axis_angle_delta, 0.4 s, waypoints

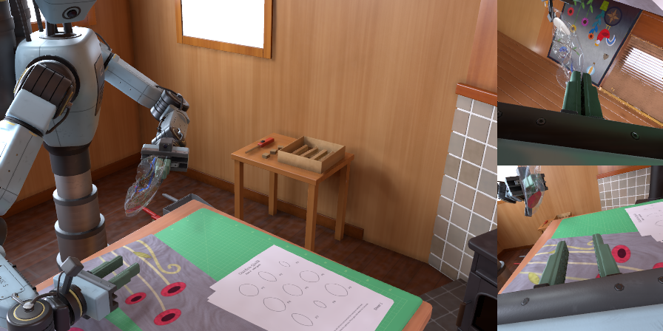R 190 -526 70, 64 76 -3, 76 -64 0, 34. L 261 -299 159, -8 -100 6, 99 -8 -11, 2. Camera 311 -1371 661, 13 90 -42, 99 -13 1

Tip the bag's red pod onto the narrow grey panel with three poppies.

right position: 0.0 0.0 0.0
left position: -0.3 -0.3 -0.4; rotation: 0.04 0.99 -0.11 38.2; gripper: 0.0
